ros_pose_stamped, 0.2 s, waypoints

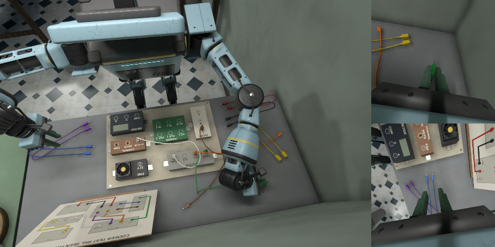R 401 -359 223, 0 18 -98, 100 0 0, 25. L 661 426 66, 9 77 -63, 99 -12 -1, 11. Base. Camera 718 82 932, -40 7 -91, 16 99 0
right_pose: {position: {x: 0.4012, y: -0.3588, z: 0.2233}, orientation: {x: -0.703, y: -0.705, z: -0.064, w: 0.061}}
right_gripper: {position: 0.0254}
left_pose: {position: {x: 0.6612, y: 0.4261, z: 0.0662}, orientation: {x: -0.677, y: -0.597, z: -0.321, w: 0.287}}
left_gripper: {position: 0.0110}
base: {forward: 0.0000, left: 0.0000, turn_left: 0.000}

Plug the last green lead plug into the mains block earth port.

right_pose: {position: {x: 0.4006, y: -0.3578, z: 0.2245}, orientation: {x: -0.703, y: -0.706, z: -0.064, w: 0.061}}
left_pose: {position: {x: 0.5908, y: 0.4063, z: 0.0990}, orientation: {x: -0.753, y: -0.577, z: -0.249, w: 0.195}}
left_gripper: {position: 0.0000}
base: {forward: -0.0006, left: 0.0000, turn_left: 0.000}
